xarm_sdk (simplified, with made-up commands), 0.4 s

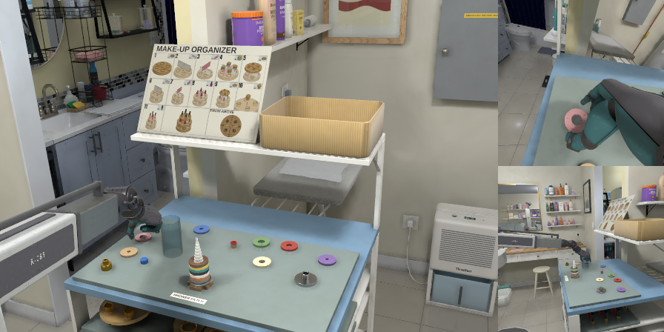R 806 246 41, 12 40 -91, 95 -32 -2, 37, tips 15 9 122, 15 86 123, 7 36 87, -8 32 79, -18 32 70. Base. Camera -277 -718 775, 83 44 -35, 46 -89 -4
arm.set_servo_cartesian([805.7, 246.4, 41.3, -178.8, -24.7, 70.8])
arm.set_gripper_position(334)
arm.move_thumb(14.7, 9.3, 122.2)
arm.move_index(14.8, 86.1, 122.6)
arm.move_middle(6.6, 35.9, 86.9)
arm.move_ring(-8.2, 31.5, 78.6)
arm.move_little(-18.1, 32.5, 70.5)
base.move(0.0, 0.0, 0.0)

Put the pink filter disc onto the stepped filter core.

arm.set_servo_cartesian([804.5, 245.9, 26.9, -178.7, -24.6, 70.7])
arm.set_gripper_position(338)
arm.move_thumb(14.7, 9.2, 122.2)
arm.move_index(14.8, 86.8, 123.2)
arm.move_middle(6.6, 36.0, 86.2)
arm.move_ring(-8.2, 31.5, 78.2)
arm.move_little(-17.7, 32.8, 70.3)
